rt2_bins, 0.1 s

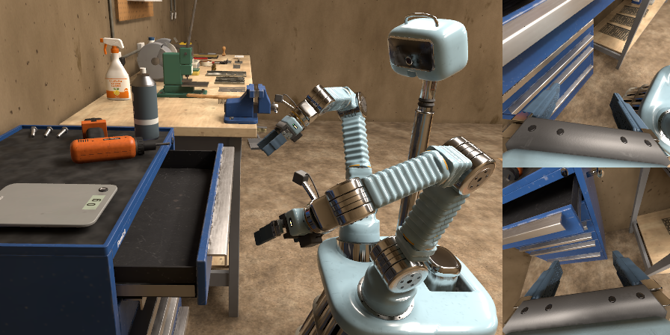R 408 -94 150, 74 20 -64, 12 -98 -18, 94. L 395 345 92, 50 -57 -65, -84 -49 -21, 94. Camera 480 1170 569, -2 -93 -36, -100 1 2

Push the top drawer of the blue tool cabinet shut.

0 136 146 129 122 127 124 0 131 134 124 133 119 128 0
